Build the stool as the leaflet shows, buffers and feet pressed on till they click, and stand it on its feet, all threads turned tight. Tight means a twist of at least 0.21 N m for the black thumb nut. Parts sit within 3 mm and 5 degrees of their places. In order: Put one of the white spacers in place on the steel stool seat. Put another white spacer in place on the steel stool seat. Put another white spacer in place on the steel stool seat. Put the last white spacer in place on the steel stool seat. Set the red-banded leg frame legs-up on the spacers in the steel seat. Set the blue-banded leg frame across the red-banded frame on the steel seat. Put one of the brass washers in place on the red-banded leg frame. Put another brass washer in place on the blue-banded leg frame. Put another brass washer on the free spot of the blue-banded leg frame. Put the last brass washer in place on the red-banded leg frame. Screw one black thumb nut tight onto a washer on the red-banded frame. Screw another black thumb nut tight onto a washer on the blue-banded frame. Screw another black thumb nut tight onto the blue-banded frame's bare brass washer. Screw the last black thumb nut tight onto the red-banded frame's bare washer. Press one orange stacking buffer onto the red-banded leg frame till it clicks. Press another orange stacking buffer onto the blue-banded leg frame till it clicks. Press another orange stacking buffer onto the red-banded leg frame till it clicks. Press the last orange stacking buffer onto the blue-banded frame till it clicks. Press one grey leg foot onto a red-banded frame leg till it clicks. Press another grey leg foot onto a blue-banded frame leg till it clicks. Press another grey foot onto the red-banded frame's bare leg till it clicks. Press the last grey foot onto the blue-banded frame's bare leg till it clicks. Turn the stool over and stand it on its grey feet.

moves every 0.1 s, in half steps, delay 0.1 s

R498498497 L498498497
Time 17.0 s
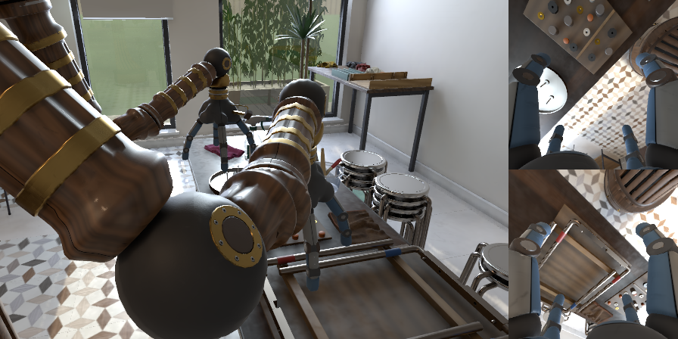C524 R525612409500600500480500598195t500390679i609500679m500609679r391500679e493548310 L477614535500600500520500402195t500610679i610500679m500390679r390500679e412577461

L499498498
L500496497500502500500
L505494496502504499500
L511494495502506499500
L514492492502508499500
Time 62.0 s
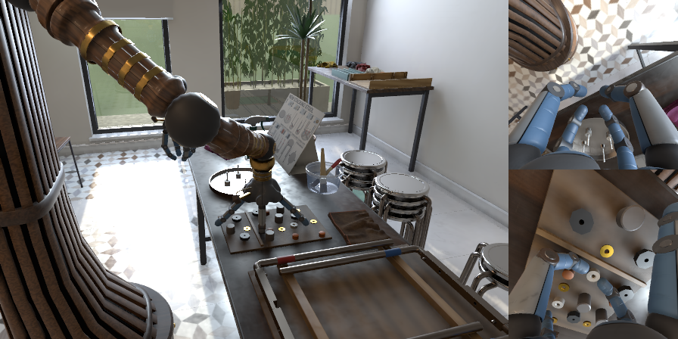C524 R511673520500600500500500600026t500478663i643500661m500523663r354500657e473557434 L429648616500600500450500586040t500530679i530500679m500470679r470500679e348554677

Rm500495500
Rt500500499m500499500
Rt500501498i502500498m500497497r503500503
Rt500502498i497500502m500496497r507500506
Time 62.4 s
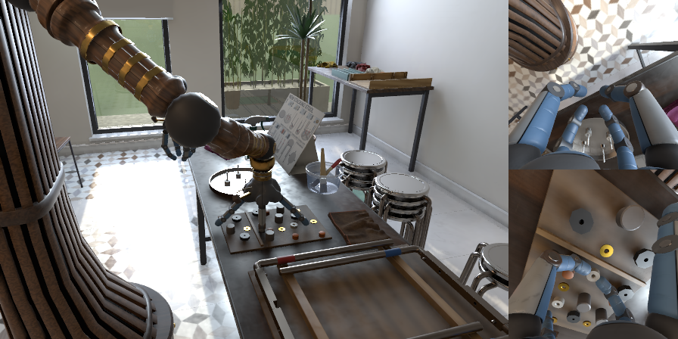C524 R511673520500600500500500600020t500480663i643500661m500520663r354500657e473557434 L429648616500600500450500586040t500530679i530500679m500470679r470500679e348555677

Ri494500504r507500506
Ri495500504r508500506
R499492498i496500503r508500506
R499484498r508500506
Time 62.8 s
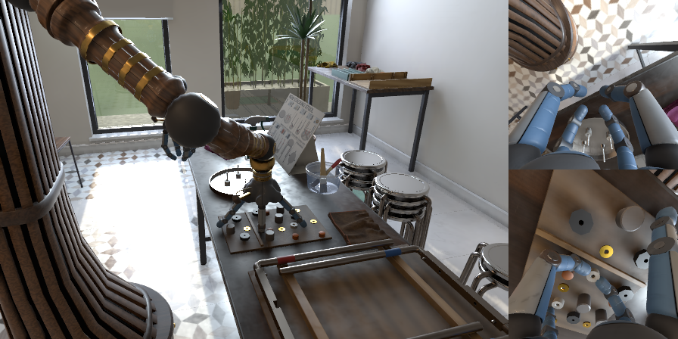C524 R511673520500600500500500600019t500480662i636500666m500519662r362500664e474556433 L429648616500600500450500586040t500530679i530500679m500470679r470500679e348554677

R499476498i498500502r508500505
R499466498r507500504
R498450501r506500504
R499432506500502500500r507500504e519468489
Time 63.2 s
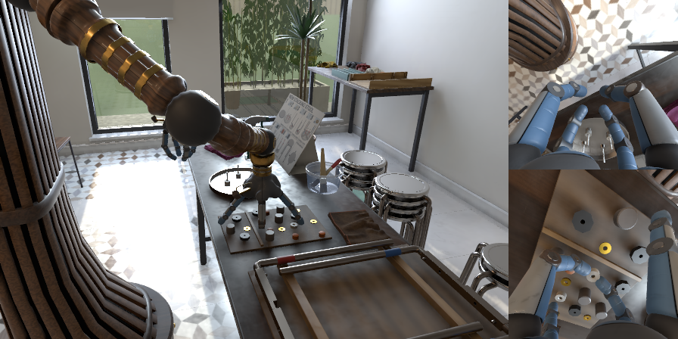C524 R511666520500600500500500600019t500480662i632500669m500519662r372500671e475554431 L429648616500600500450500586040t500530679i530500679m500470679r470500679e348554677

R495422523500508500500i499500501e524468502
R487424551500516500500
R480440576500524503500
R478460592500530503500
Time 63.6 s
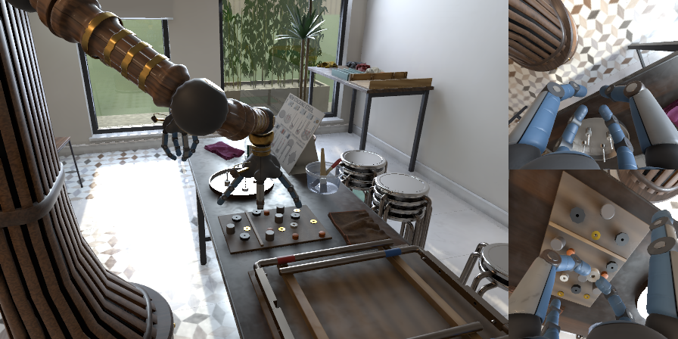C524 R510652526501600500506500600019t500480662i632500669m500519662r378500674e478549431 L429647616500600500450500586040t500530679i530500679m500470679r470500679e348555677

R476476601500534500500e516516584
R476486601500534500500e513516589
R478492600500532500500e508518593
R475498599502532499500e502518595
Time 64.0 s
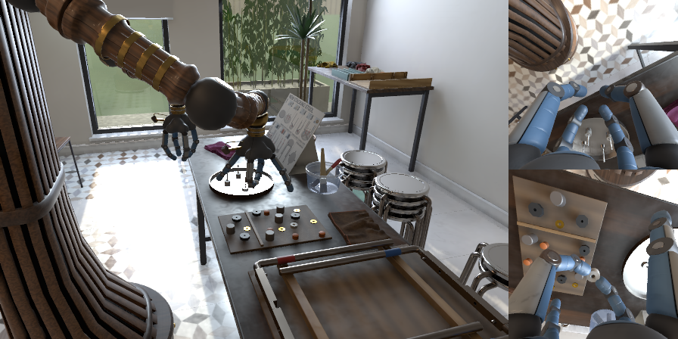C524 R505645548500600500531500595019t500480662i631500670m500519662r378500674e481552449 L429648616500600500450500586040t500530679i530500679m500470679r470500679e348555677

R476504601502534499500e496518597
R476508601502534499500e492516599
R476516596502532499500e488514597
R479522591500530497500
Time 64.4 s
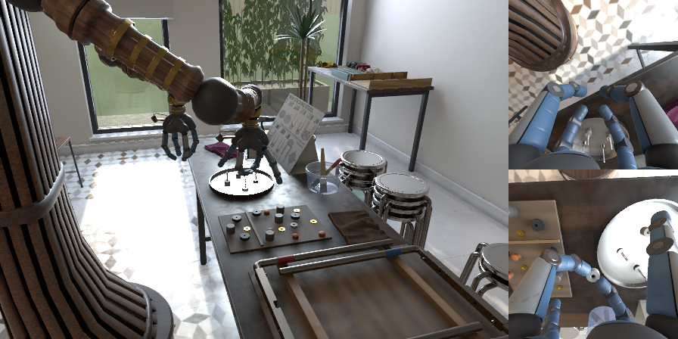C524 R500646571499600499555501584019t500480662i631500670m500519662r378500674e481556471 L429648616500600500450500586040t500530679i530500679m500470679r470500679e348555677

R483528572500524497500
R488532545503516498500
R495526521
R498512504503502498500
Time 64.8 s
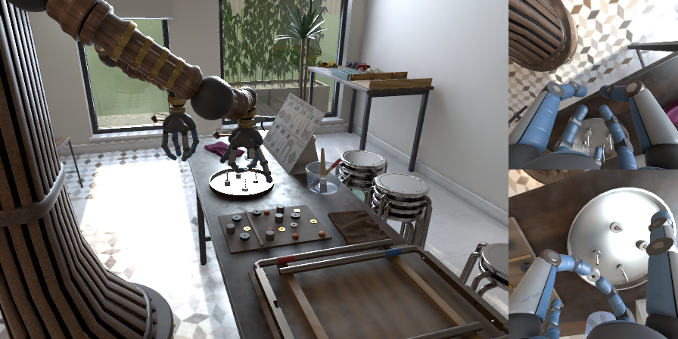C524 R496653587500600499570501572019t500480662i631500670m500519662r378500674e476559488 L429648617500600500450500586040t500530679i530500679m500470679r470500679e348555677

R500502497502500499500
hold
R499498498
R498504497
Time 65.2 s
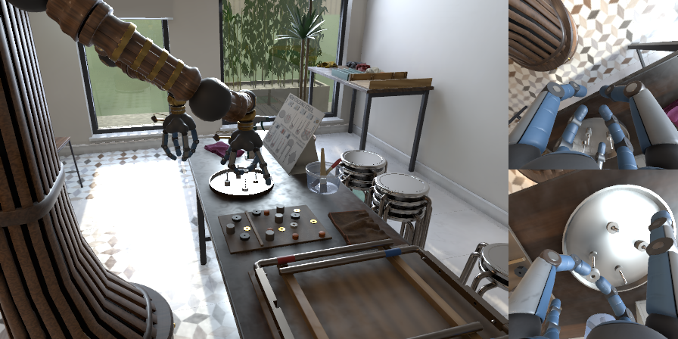C524 R496655588500600500570500571019t500480662i631500670m500519662r378500674e476559489 L429648616500600500450500586040t500530679i530500679m500470679r470500679e348555677

R496514498
R496520498
R496516498
R498512497
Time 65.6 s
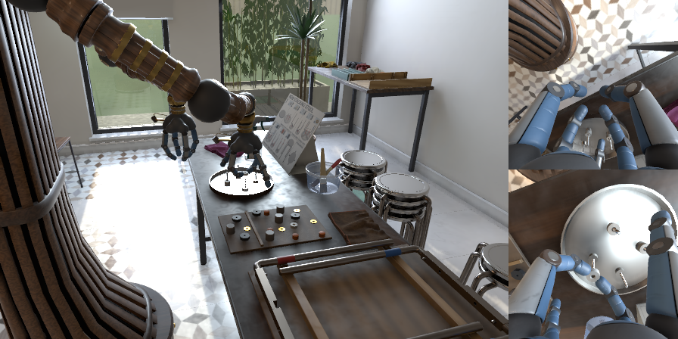C524 R496658588500600500570500571019t500480662i631500670m500519662r378500674e474561490 L429648616500600500450500586040t500530679i530500679m500470679r470500679e348555677

R498512497
R498508497
R497502500
Rt500502499i501500499m499497499r501500500e503494508
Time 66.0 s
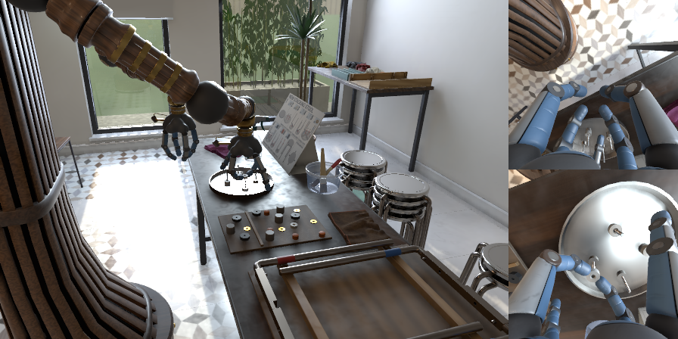C524 R496660588500600500570500571019t500481662i631500670m500519662r378500674e474562490 L429648616500600500450500586040t500530679i530500679m500470679r470500679e348555677

hold
hold
R500512497t500503499i497500502m500496498
R500528497
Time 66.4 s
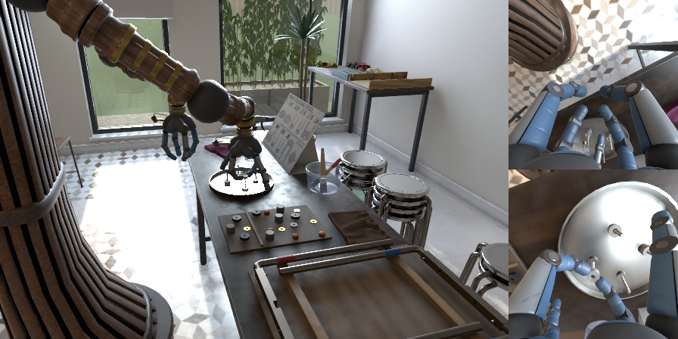C524 R496660588500600500570500571019t500481662i632500669m499520662r379500674e474561490 L429648616500600500450500586040t500530679i530500679m500470679r470500679e348555677

R498534497
R498532497
R499526498
R499518498
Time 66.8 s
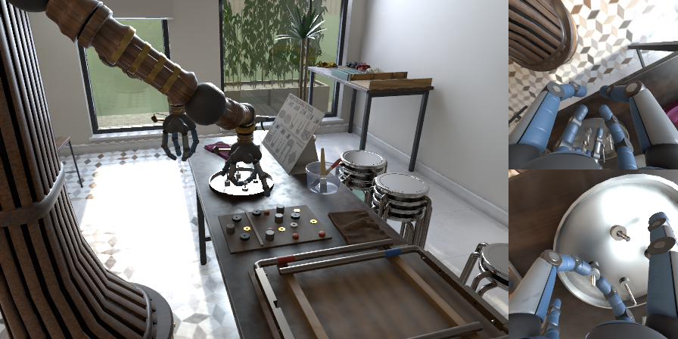C524 R496668588500600500570500571019t500481662i628500671m500520662r379500674e471564493 L429648616500600500450500586040t500530679i530500679m500470679r470500679e348555677

R498508497
hold
hold
Rt500501499m500498499
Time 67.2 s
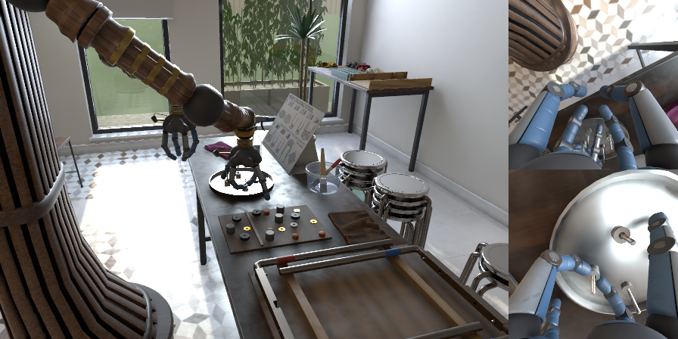C524 R496670588500600500570500571019t500481662i628500671m500520663r379500674e471564493 L429648616500600500450500586040t500530679i530500679m500470679r470500679e348555677

Rt500500499m500499500
R499498498t500499500m500501500
R499496498t500498500m500502500
R499478498t500498500m500503499
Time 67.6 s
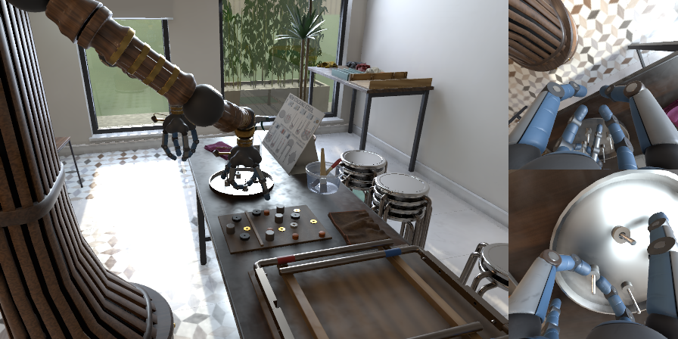C524 R496670588500600500570500571021t500480662i628500671m500521663r379500674e471564493 L429648616500600500450500586040t500530679i530500679m500470679r470500679e348555677

R499456498t500497500m500503500e517482493
R500442497t500495500i507500495m500504500r490500494e522476489
R501434494500498500500i511500492r483500490e521478488
R507428485500488500500i511500492r481500488e524476478
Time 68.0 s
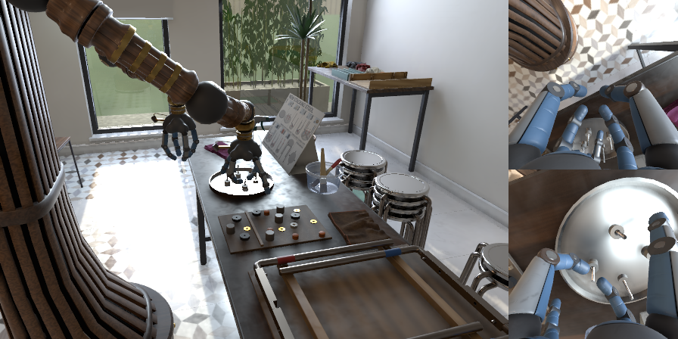C524 R496660588501600500570499571029t500475662i632500669m500524663r374500671e475560489 L429648616500600500450500586040t500530679i530500679m500470679r470500679e348555677

R515428472500476500500i510500492m500501500r486500490e529470469
R523448456500462503500i507500494r492500493e529470462
R532472445498450501500e524474458
R536484440498446501500i504500496r497500498e520476456
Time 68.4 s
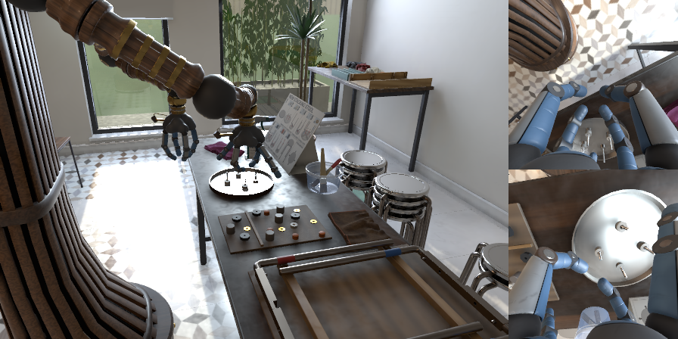C524 R499648583501600500556499583032t500474662i642500661m500526663r357500660e480556482 L429648616500600500450500586040t500530679i530500679m500470679r470500679e348555677

R534486438498446501500e520474456
R534490438500446500500i504500496e518474457
R534492441500446500500i505500496
R534496441498446501500
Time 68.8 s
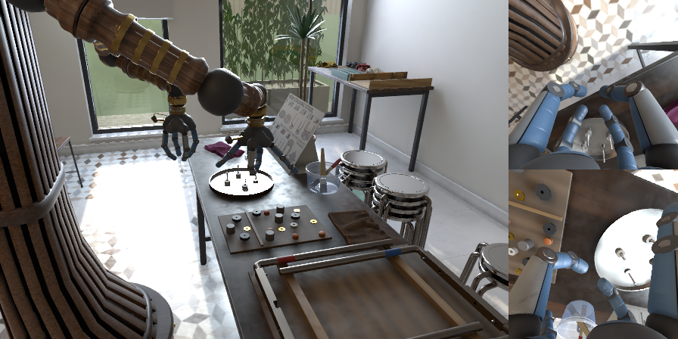C524 R507645570501600501517499599032t500474662i642500661m500526663r354500658e484550470 L429648616500600500450500586040t500530679i530500679m500470679r470500679e348555677

R534496441498446501500i503500497
R534498441500446500500
R536498440500446500500e512472462
R533500439500448500500e512472465
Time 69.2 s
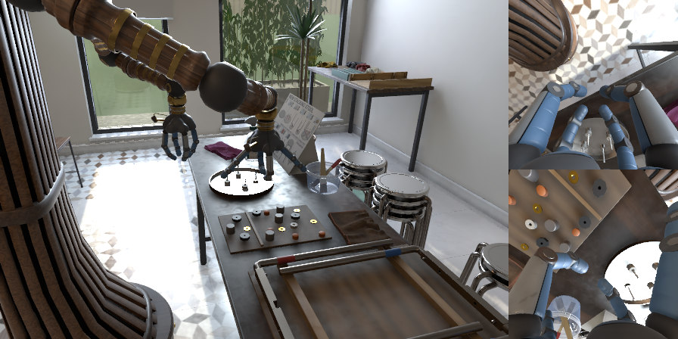C524 R516645555500600500469500595032t500474662i646500657m500526663r354500658e487544458 L429648616500600500450500586040t500530679i530500679m500470679r470500679e348555677

R533502439500448500500
R534504441500446500500
R536504440500446500500
R534506441500446500500
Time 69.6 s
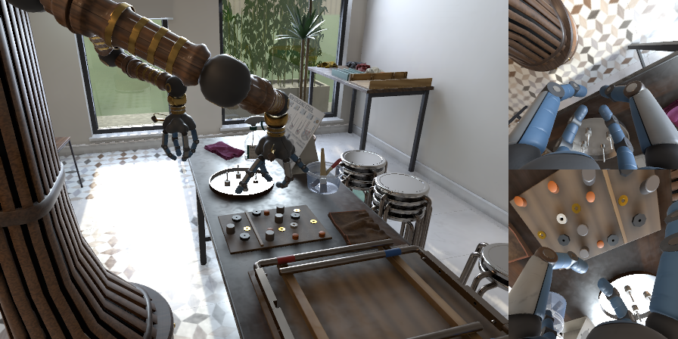C524 R523646544500600500437500577032t500474662i646500657m500526663r354500658e488540451 L429648616500600500450500586040t500530679i530500679m500470679r470500679e348555677

R533510439500446500500e504482478
R533514439500446500500
R533520439499446498500
R531534443499448498500
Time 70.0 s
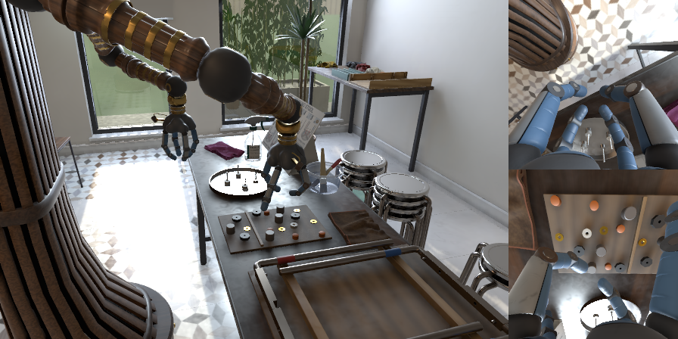C524 R531648531500600500410499544032t500474662i646500657m500526663r354500658e489536445 L429648616500600500450500586040t500530679i530500679m500470679r470500679e348554677

R530544449500454500500
R518546467500470500500
R507540483500486500500e496516515
R501524492499494498500
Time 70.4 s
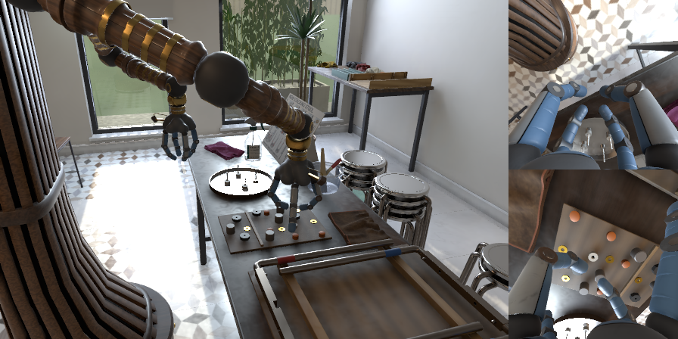C524 R537658521499600500401499512032t500474662i646500657m500526663r354500658e487539443 L429648616500600500450500586040t500530679i530500679m500470679r470500679e348555677

hold
hold
hold
R499514498
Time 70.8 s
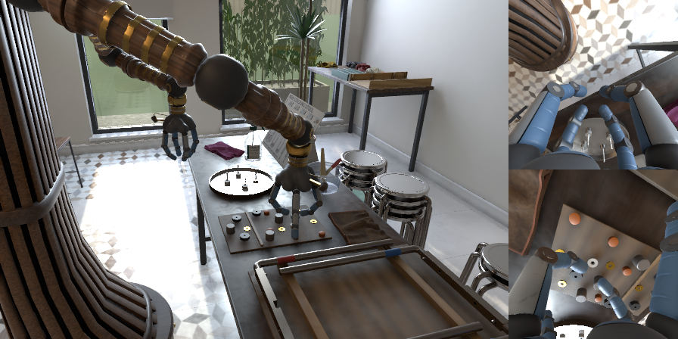C524 R538661520500600500400500509032t500474662i646500657m500526663r354500658e487540444 L429648616500600500450500586040t500530679i530500679m500470679r470500679e348555677

R500528500
R497534500
R499532498
R499528498502500499500
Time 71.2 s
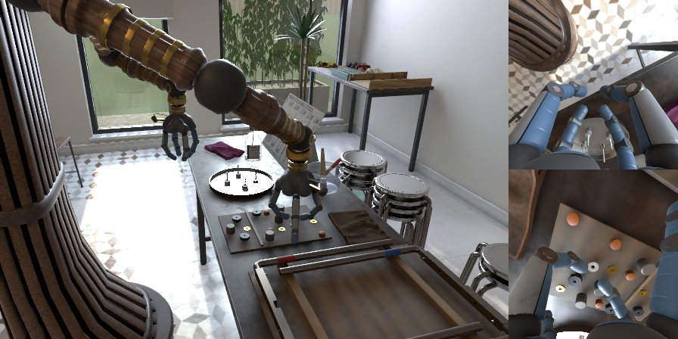C524 R538666520499600499400499510032t500474662i646500657m500526663r354500658e486543446 L429648616500600500450500586040t500530679i530500679m500470679r470500679e348555677

R497524500
R496518498
R497510500
R499506498
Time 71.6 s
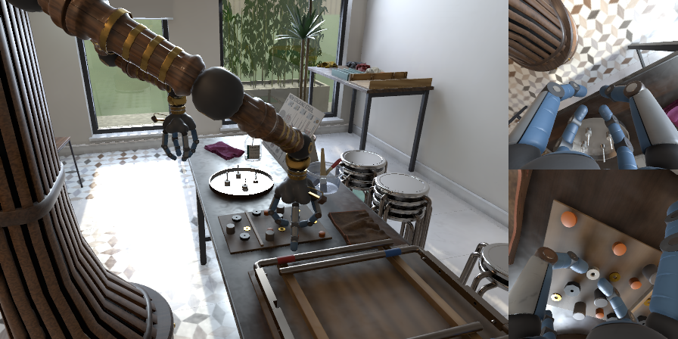C524 R538672520500600500400500510032t500474662i646500657m500526663r354500658e484547449 L429648616500600500450500586040t500530679i530500679m500470679r470500679e348555677

hold
R499498498
Rt500500501
Rm500501501
R499500498
R499502498
Rt500499500
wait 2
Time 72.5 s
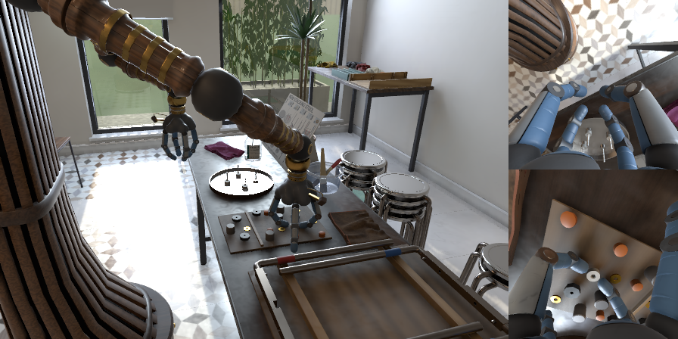C524 R538673520500600500400500510032t500474662i646500657m500526663r354500658e484547449 L429648616500600500450500586040t500530679i530500679m500470679r470500679e348555677

Rt500504500m500495500
R499504498
R498502497t500504500
R496498498t500504501m500496501
Rt500504501m500496501
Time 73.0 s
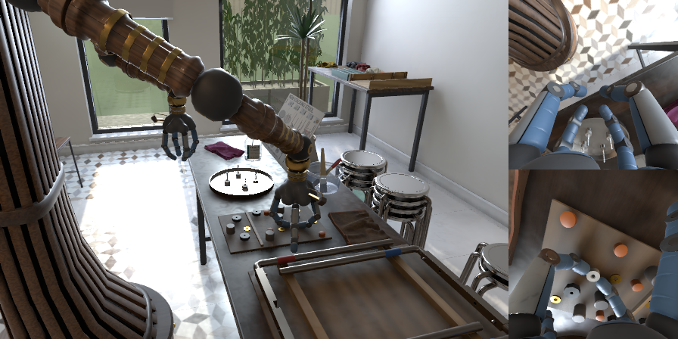C524 R538673520500600500400500510023t500478662i646500657m500522662r354500658e484547449 L429648616500600500450500586040t500530679i530500679m500470679r470500679e348555677

R499498498t500499500m500499500
Rt500501498i497500503m500497497r502500502
Rt500502497i493500506m500495496r507500506
Ri493500506m500496497r507500506
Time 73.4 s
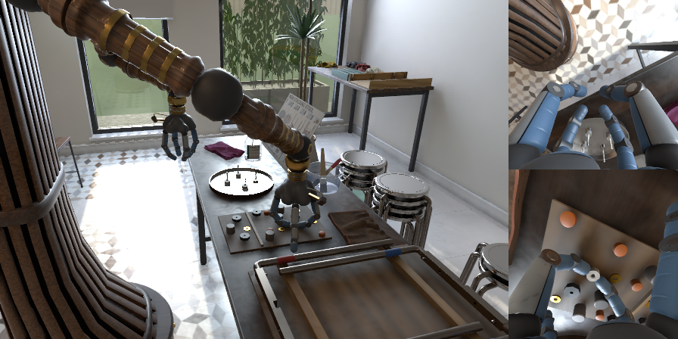C524 R538673520500600500400500510021t500479662i645500658m500520662r355500659e484547449 L429648616500600500450500586040t500530679i530500679m500470679r470500679e348555677

Rt500503498i492500506r508500506
R499492498t500503499i492500506r508500506
R498484497i492500506r508500506e508488501
R498472497i492500505r508500505
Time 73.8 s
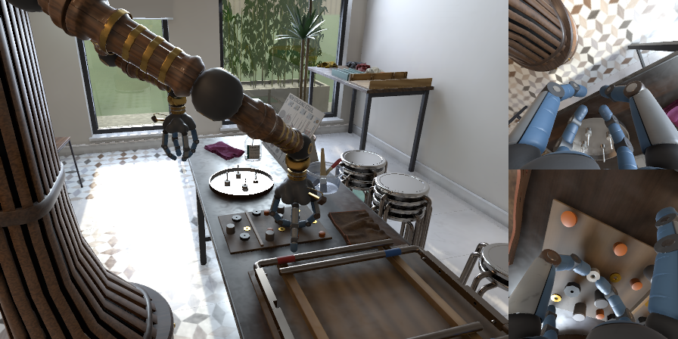C524 R538671520500600500400500510020t500480662i634500667m500520662r366500668e485546448 L429648616500600500450500586040t500530679i530500679m500470679r470500679e348555677

R499460498i493500505r506500504
R498446504500502500500i494500504m500496498r504500503
R493428515500504500500i495500503r505500503
R487422534500508500500i498500501r502500501e518462502
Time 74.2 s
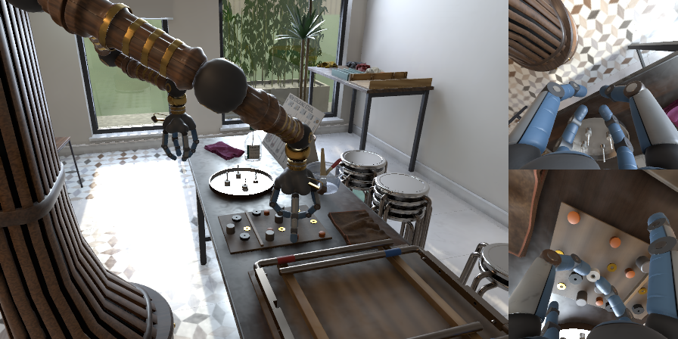C524 R538662521501600500401501511020t500480662i627500672m500520662r372500671e486542445 L429648616500600500450500586040t500530679i530500679m500470679r470500679e348555677

R476432559500512503500r499500499e519470526
R470450578500516503500i499500500r501500500e517484547
R469466587500520500500e513496559
R465476592500520500500i498500501r503500501e509502567
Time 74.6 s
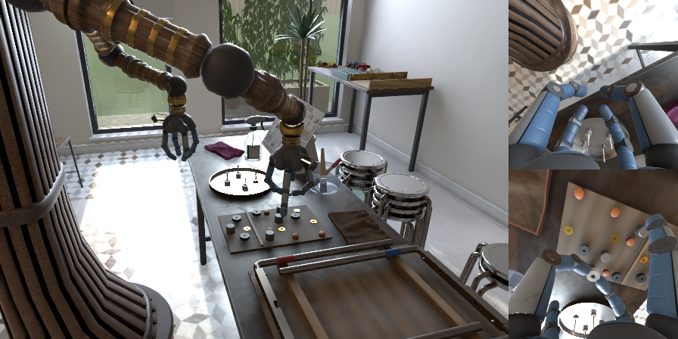C524 R532648538500600500403500524020t500480662i624500673m500520662r375500673e491535451 L429648616500600500450500586040t500530679i530500679m500470679r470500679e348555677

R463484593500520500500t500503498i497500501r503500502e507506574
R465490592500522500500e503508576
R464494590501522502500e500512579
R465494592503520500500e496512580
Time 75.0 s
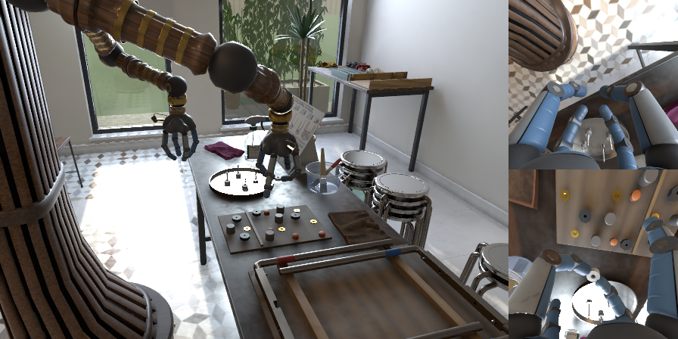C524 R525645556500600500407500538020t500480662i621500674m500520662r378500674e492536463 L429648616500600500450500586040t500530679i530500679m500470679r470500679e348555677

R465498592502520499500e492512585
R463502593502520499500e488514593
R463504593502520499500e483512589
R465506592502520499500r499500499e478510592
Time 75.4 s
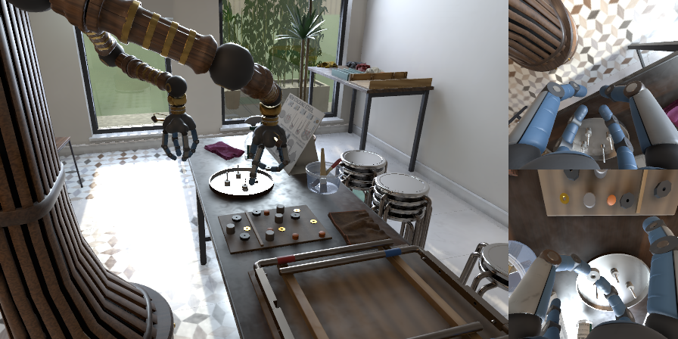C524 R517646578499600500415500552020t500480662i621500674m500520662r378500675e490538481 L429648616500600500450500586040t500530679i530500679m500470679r470500679e348555677

R465510589502520499500e473512596
R467514588502520499500e466514596
R468520582502520499500r501500500e460514595
R473524566502516499500
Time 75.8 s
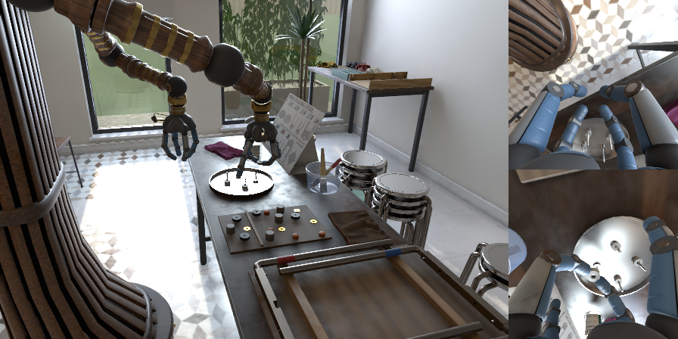C524 R510649598499600500424500565020t500480662i621500674m500520662r378500674e484540502 L429648616500600500450500586040t500530679i530500679m500470679r470500679e348555677

R482528543502510499500
R490522520
R495510504
hold
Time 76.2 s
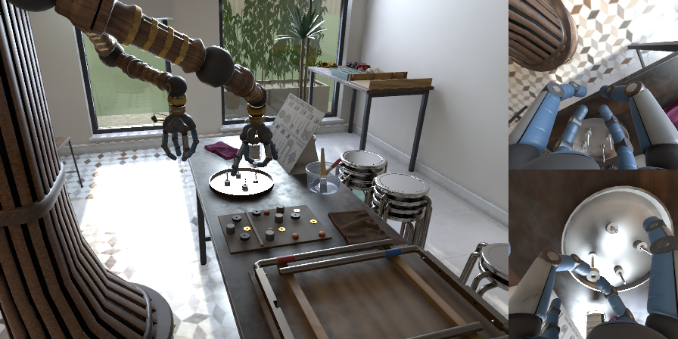C524 R506655607499600500429500570020t500480662i621500674m500520662r379500674e476543515 L429648617500600500450500586040t500530679i530500679m500470679r470500679e348555677

hold
hold
R499508498
R499518496
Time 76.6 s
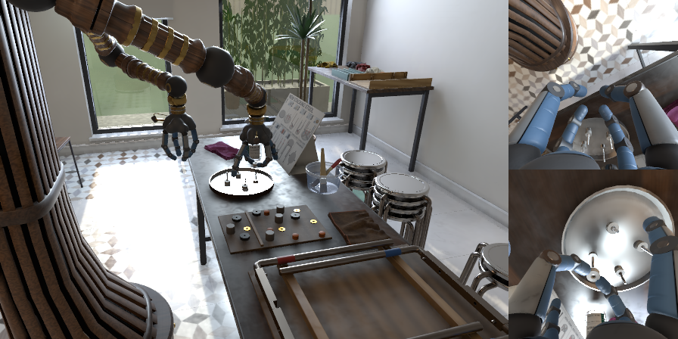C524 R506655607500600500429499570020t500480662i621500674m500520662r379500674e476543515 L429648616500600500450500586040t500530679i530500679m500470679r470500679e348555677

R496518495
R499514496
R498512497
R498510497
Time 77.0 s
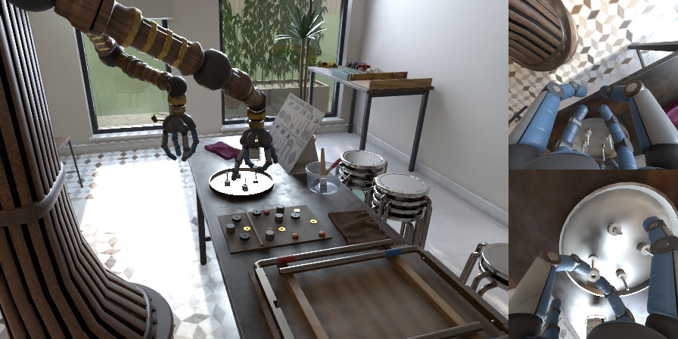C524 R506659607499600500429499570020t500480662i621500674m500520662r379500674e474545516 L429648616500600500450500586040t500530679i530500679m500470679r470500679e348555677

hold
hold
hold
R498512497
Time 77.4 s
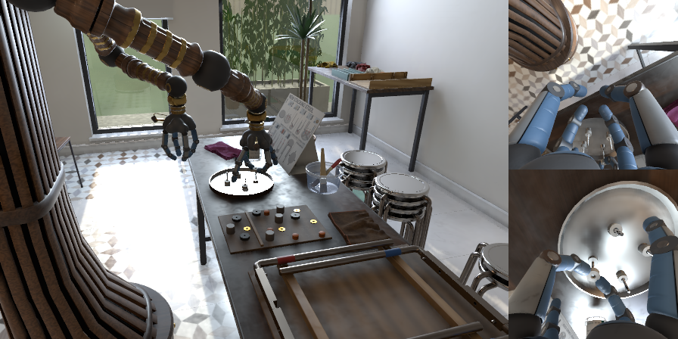C524 R506660607500600500429499570020t500480662i621500674m500520662r379500674e473546517 L429648616500600500450500586040t500530679i530500679m500470679r470500679e348555677

R498528497
R498534497
R498532497
R498526497
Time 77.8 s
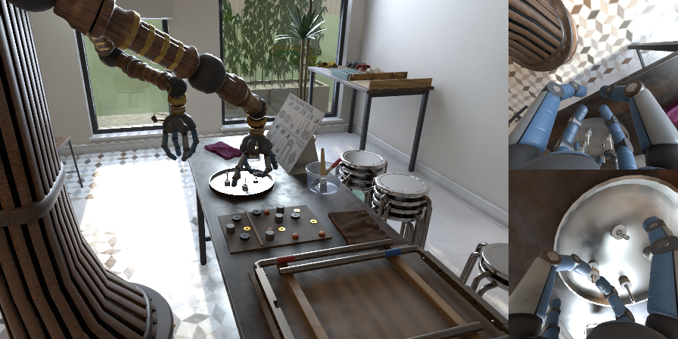C524 R506668607499600500428499570020t500480662i621500674m500520662r379500674e469549521 L429648616500600500450500586040t500530679i530500679m500470679r470500679e348555677

R499518496
R498508497
hold
hold
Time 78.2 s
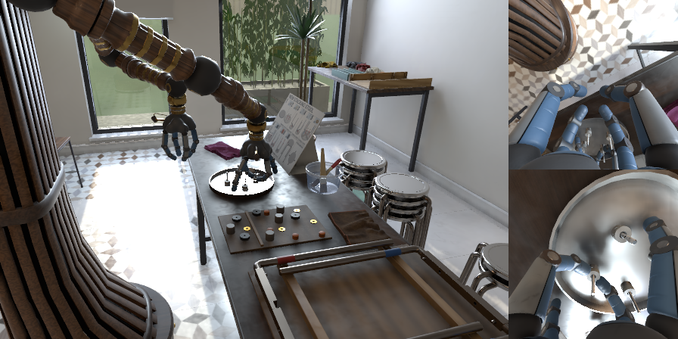C524 R506671607499600500429499570020t500480662i621500674m500520662r379500674e467551523 L429648616500600500450500586040t500530679i530500679m500470679r470500679e348555677

R498496497t500502499m499497499
Rt500501500m500499500
Rt500499500m500501500
R498494497
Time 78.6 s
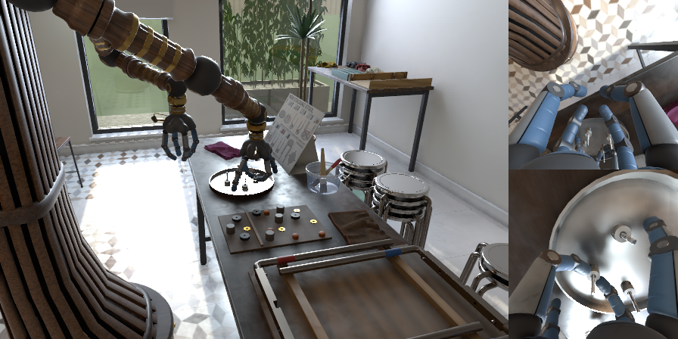C524 R506670607500600500429499570021t500480663i621500674m500521663r379500674e467551523 L429648616500600500450500586040t500530679i530500679m500470679r470500679e348555677

R498472497t500498499m500502499
R498448497t500497499m500502499e530474481
R499432496t500496500m500504500e538466478
R499426496i510500494r490500494
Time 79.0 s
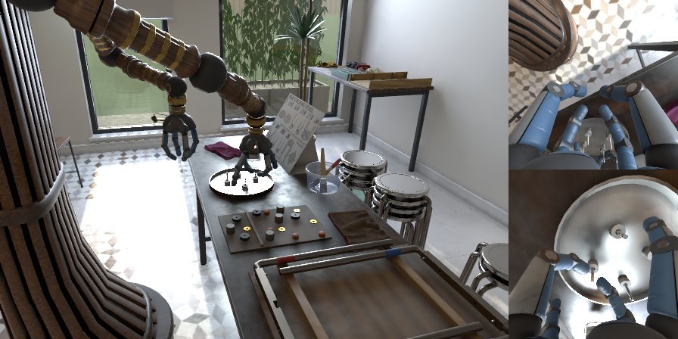C524 R506663607500600500429500570026t500477662i621500674m500522662r379500674e471548519 L429648616500600500450500586040t500530679i530500679m500470679r470500679e348555677

R498434497t500498501i518500489r483500489
R499448498i519500488m500502500r481500488
R499468498i514500490r486500490
Rt500499500i508500494r492500494
